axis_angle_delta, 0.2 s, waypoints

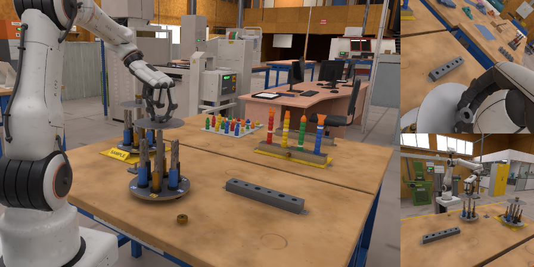R 580 -29 285, 0 -2 -100, -1 -100 2, 21, tips 21 43 176, 34 85 178, 9 85 178, -14 61 79, -31 59 72. Base. Camera -402 -498 539, 91 30 -28, 32 -95 3

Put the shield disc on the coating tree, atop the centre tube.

position: 0.0 0.1 -0.8; rotation: 0.61 -0.61 0.51 0.1; gripper: 0.6; thumb: 0.2 2.3 -0.7; index: -0.2 -1.1 -0.4; middle: 0.0 -1.2 -0.6; ring: 0.0 0.0 0.0; little: 0.1 -0.1 0.2
base: 0.0 0.0 0.0
